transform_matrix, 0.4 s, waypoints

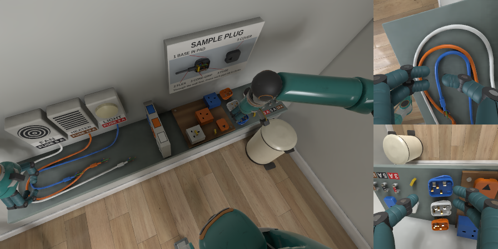R 466 -269 67, 19 -23 -95, -6 97 -24, 55, tips 0 -37 145, 12 35 146, -12 35 146. L 457 469 30, 0 0 -100, 97 -23 0, 17, tips 0 18 129, 12 -16 130, -12 -16 130. Base. Camera 212 94 633, 43 -21 -88, -35 -93 5
right matrix: -0.979 -0.057 0.195 0.466 -0.101 0.969 -0.225 -0.269 -0.176 -0.240 -0.955 0.067; gripper: 0.055; thumb: 0.000 -0.037 0.145; index: 0.012 0.035 0.146; middle: -0.012 0.035 0.146
left matrix: 0.227 0.974 0.000 0.457 0.974 -0.227 0.004 0.469 0.004 -0.001 -1.000 0.030; gripper: 0.017; thumb: 0.000 0.018 0.129; index: 0.012 -0.016 0.130; middle: -0.012 -0.016 0.130
base: 0.000 0.000 0.000

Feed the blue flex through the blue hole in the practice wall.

right gripper: 0.056; index: 0.012 0.036 0.146; middle: -0.012 0.036 0.146
left matrix: 0.205 0.979 -0.002 0.457 0.979 -0.205 0.003 0.467 0.003 -0.002 -1.000 0.004; thumb: 0.000 0.017 0.129
